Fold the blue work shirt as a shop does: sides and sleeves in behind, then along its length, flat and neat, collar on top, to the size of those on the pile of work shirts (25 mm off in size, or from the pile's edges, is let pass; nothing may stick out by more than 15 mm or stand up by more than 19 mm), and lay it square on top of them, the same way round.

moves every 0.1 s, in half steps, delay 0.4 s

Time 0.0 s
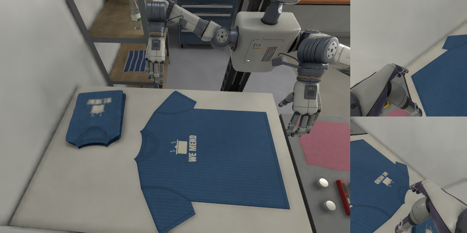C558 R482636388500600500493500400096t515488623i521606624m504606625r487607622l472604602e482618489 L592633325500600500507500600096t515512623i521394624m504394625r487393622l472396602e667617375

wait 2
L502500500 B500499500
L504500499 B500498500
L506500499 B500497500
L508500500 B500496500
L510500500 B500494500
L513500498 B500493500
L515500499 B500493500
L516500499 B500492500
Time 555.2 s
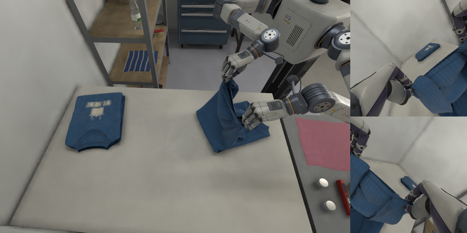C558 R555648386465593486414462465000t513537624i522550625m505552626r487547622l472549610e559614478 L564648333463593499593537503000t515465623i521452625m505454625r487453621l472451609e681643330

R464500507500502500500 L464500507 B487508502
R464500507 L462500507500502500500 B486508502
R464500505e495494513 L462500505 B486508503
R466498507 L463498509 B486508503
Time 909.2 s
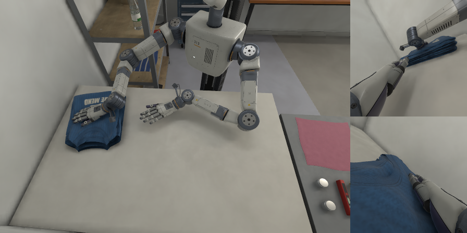C558 R380715370465593493408464482030t555604574i527645595m504655600r483646595l460623585e425679462 L466713380444582489570554547029t555396575i527358599m505347602r482356597l460378585e583688356

R502518500l500499498
Ri500496504r500496505l500500497
R500518500m499496504r500496505l500502495
R500518500i500495505m499496505
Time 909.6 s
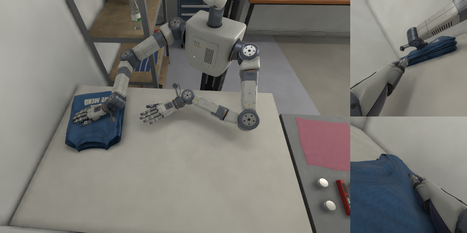C558 R380715370465593493409464482030t555604574i527645595m505654600r483646596l460622586e425679462 L466713380444582489570554547029t555396575i527358599m505347602r482356597l460378585e583688356

Rm500495505r500495506
Ri500495506l499501499
Rt501499501i500494506l499501501
Rm499495506r500494506
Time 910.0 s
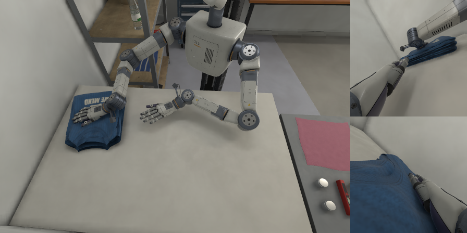C558 R380715370464593492409463482030t555604574i527645595m504655600r482646596l460624582e425680462 L466713380444582489570554547029t555396575i527358599m505347602r482356597l460378585e583688356

Ri500494506l501497504
R502516500r500494506
R502504500i500494507l501498503
R502490500r500494507
R502474500
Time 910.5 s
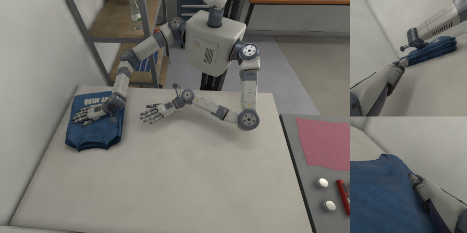C558 R380715370464593492409463482030t556604574i527644595m504654601r482646596l459626581e425680462 L466713380444582489570554547029t555396575i527358599m505347602r482356597l460378585e583688356

R502464500t499500500r499497504
R500462502500502498500i500499501m500500499r499499501
R499466504500504498500i500504496m501503497r500503496
R497476514500506498500i500505495m501504496r501504495
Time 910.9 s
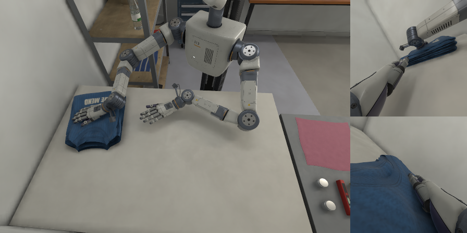C558 R380714370465593493408464482028t556604575i527642599m504652604r482643599l460624585e425679462 L466713380444582489570554547029t555396575i527358599m505347602r482356597l460378585e583688356

R494484527500508498500r501504496
R490488549500508500500m500501499r500502498
R487490565500508500500
R485492573500510498500e476492556
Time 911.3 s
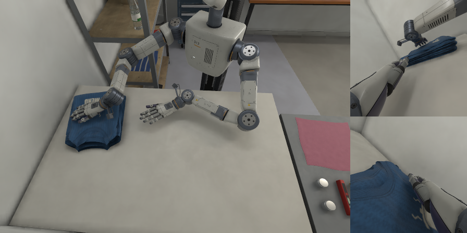C558 R381706371467594494408466483026t555604575i527640601m504651605r482641602l460623585e424676462 L466713380444582489570554547029t555396575i527358599m505347602r482356597l460378585e583688356

R485494573500508498500
R486496571502506498500
R487500565502506498500
R488500557
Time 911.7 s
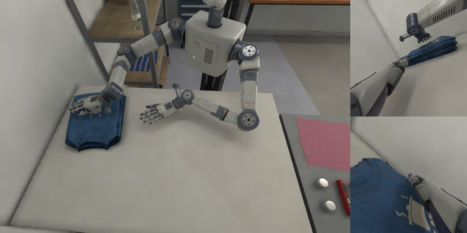C558 R379703380466594496407466488030t555604575i527643597m505654602r482645598l460623585e421676469 L466713380444582489570554547029t555396575i527358599m505347602r482356597l460378585e584688356

R493500545500504500500
R495500525
hold
Li500498497
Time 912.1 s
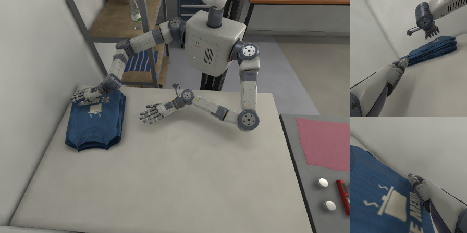C558 R376702395467594498406467493030t555604575i527643597m505654602r482645598l460623585e417675481 L466713380444582489570554547029t555396575i527358599m505347602r482356597l460378585e584688356

Li500499498
Li500498497
R500504500
R500508500 Li500497497
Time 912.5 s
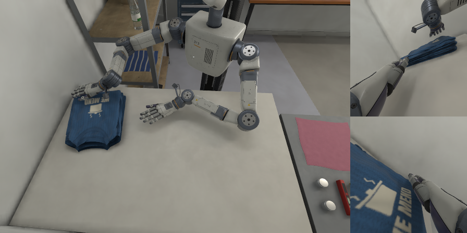C558 R375702402467594498406467495030t555604575i527643597m505654602r482645598l460623585e416675487 L466713380444582489570554547029t555396575i527358599m505347602r482356597l460378585e583688356

R500516500
R500520500500500502500 Li500497497
R500526500 Li500498497
R498528500500500502500
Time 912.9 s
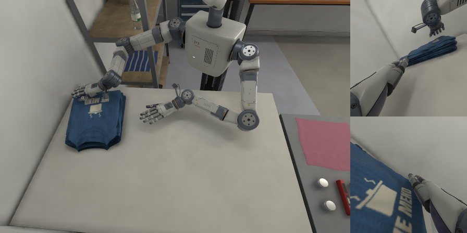C558 R375703402467594498406467495030t555604575i527643597m505654602r482645598l460623585e416675487 L466713380444582489570554547028t555396575i526359600m505347602r482356597l460378585e583688356

R498528502502500502500
R500524500500500502500 Li500499498
R500518500500500502500
R500512502 Li500499498
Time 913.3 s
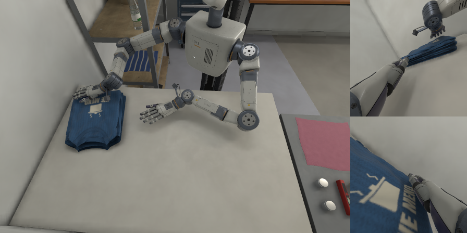C558 R375707402466594498406466495030t555604575i527643597m505654602r482645598l460623585e417677487 L466713380444582489570554547030t555396575i526356597m505347602r482356597l460378585e583688356

hold
R500502500
hold
hold
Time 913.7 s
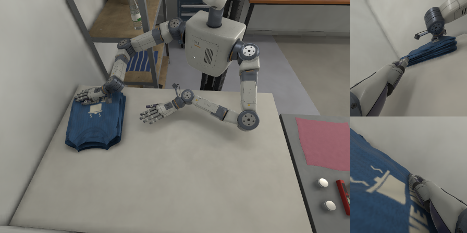C558 R374712402465594498407465495030t555604575i527643597m504654602r482645598l460623585e417679488 L466713380444582489570554547029t555396575i526358599m505347602r482356597l460378585e583688356

R498504500m500499500
R500510500
R500514500
R500516500
R500516500
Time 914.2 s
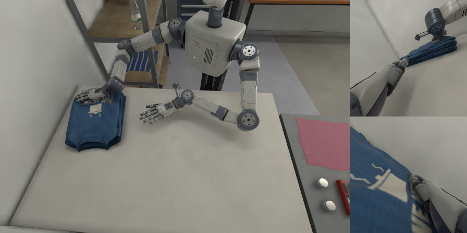C558 R374713402465593499407465495030t555604575i527643597m504654602r482645598l460623585e417679488 L466713380444582489570554547028t555396575i526359600m505347602r482356597l460378585e583688356

R500514500m500499502
Rt501500499m499498503
R498512500i500498502r500498503
R498514500m499497504r500497503
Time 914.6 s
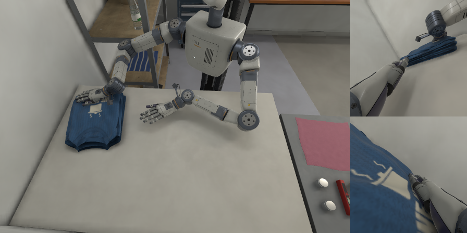C558 R374715402464593498407464495031t555604575i527645596m505655600r482646596l460623585e418680488 L466713380444582489570554547028t555396575i526359600m505347602r482356597l460378585e583688356

R500516500t501500500i500497503m500496504
Rm500496505r500497504
R500516502r501497504
Ri501497504m500495506r501496505
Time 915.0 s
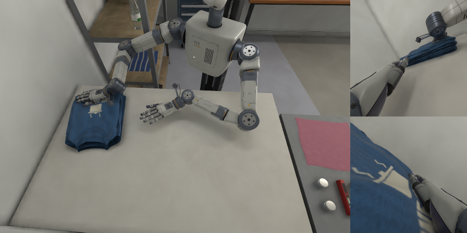C558 R374715402463593498407463495031t555604574i526645595m504655600r482647595l460623585e418680488 L466713380444582489570554547028t555396575i526359600m505347602r482356597l460378585e583688356

R500518500i501496504r500495505
Ri501496505m499494506
Rt500500501m499494507r500495505
Ri500496505
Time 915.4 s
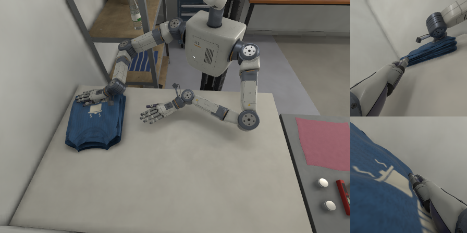C558 R374715402462593498408462495031t556604574i526645595m505655600r483647596l460623585e418681488 L466713380444582489570554547028t555396575i526359600m505347602r482356597l460378585e583688356

R500518500
Rt501499500i500495505m499493507
Rt501499500r500496505
Ri501495505m500493507
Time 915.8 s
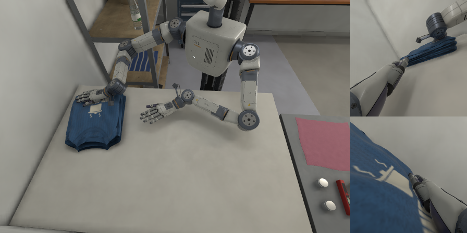C558 R374715402462592498408462495030t556604574i527644596m504655600r483645597l460623585e418681488 L466713380444582489570554547028t555396575i526359600m505347602r482356597l460378585e583688356

Rt500500501
Rm500493508r500495506
hold
hold
Rr500495505
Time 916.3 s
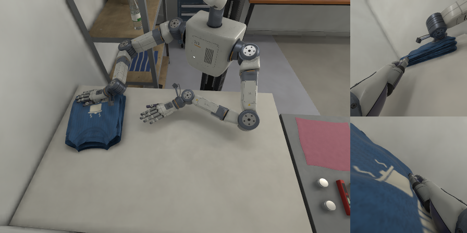C558 R374715402461592498408461495030t556603574i527644596m504654601r482646597l460623585e418681487 L466713380444582489570554547028t555396575i526359600m505347602r482356597l460378585e583688356

Rt501500500i500496505
Rm499492508r500495505
Rt501499499
R500514500
R500506500t499500500i501495505 L498500500
R500500500
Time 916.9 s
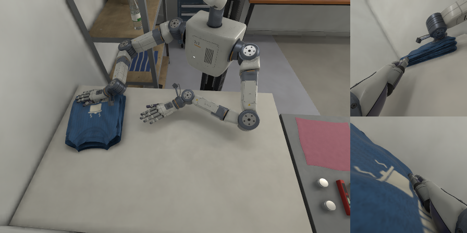C558 R374715402461592498408461495030t556604575i527644597m504654601r482645598l460623585e418681487 L466713380444582489570554547028t555396575i526359600m505347602r482356597l460378585e583688356

R500494500t498501500r500496504 L496498497
R502488500t500501500i501498503r500497502 L496496497
R502482500i500499501m500497504r500499501 L496496497
R500474500m500499502 L496496497
